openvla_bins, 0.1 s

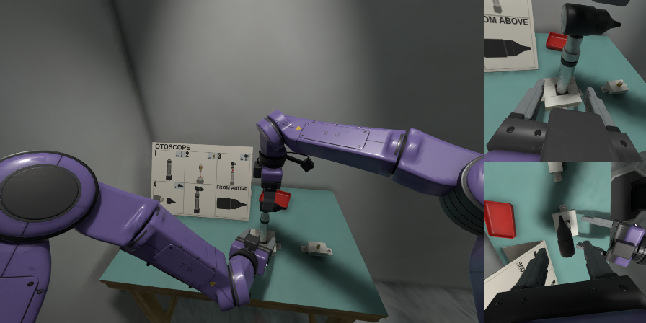R 75 104 541, -1 84 54, -10 54 -84, 60. L 53 237 568, 36 -6 93, 92 22 -34, 70. Camera 614, 0 -84 -54

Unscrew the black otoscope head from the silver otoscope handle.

128 130 129 128 128 128 163 129 128 130 128 128 128 190
